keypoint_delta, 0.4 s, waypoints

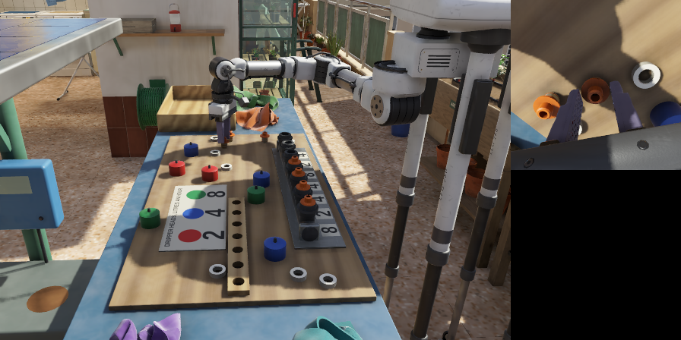R -103 497 1324, 0 100 0, -38 0 -93, 33. Base. Camera 548, 0 42 91, 100 0 0

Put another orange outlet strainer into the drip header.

R500500500492500480508500520
